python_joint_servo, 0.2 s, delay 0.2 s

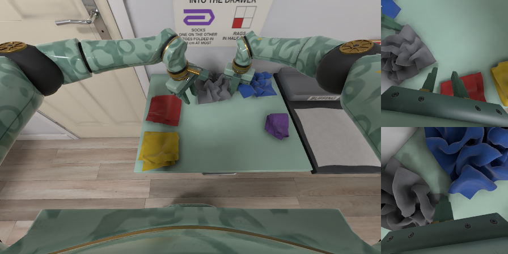R joints 96 15 -116 45 -97 79 -149, 646 -197 774, 1 -2 -100, -41 -91 1, 0. L joints 93 16 -95 81 -115 79 -87, 549 0 840, 5 -26 -97, -77 61 -20, 34. Torso joints 254. Base. Head 0 60. Camera 168 0 1271, 50 0 -87, 0 -100 0
right.servo_j([1.671, 0.259, -2.031, 0.793, -1.694, 1.373, -2.601])
right.gripper.move(0.000)
left.servo_j([1.629, 0.282, -1.661, 1.414, -2.011, 1.377, -1.519])
left.gripper.move(0.034)
torso.move(0.254)
base.move(0.000, 0.000, 0.000)
head.move(-0.001, 1.052)

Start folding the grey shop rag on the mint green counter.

right.servo_j([1.701, 0.273, -2.035, 0.830, -1.694, 1.398, -2.596])
right.gripper.move(0.013)
left.servo_j([1.630, 0.282, -1.661, 1.416, -2.011, 1.377, -1.518])
head.move(-0.001, 1.053)
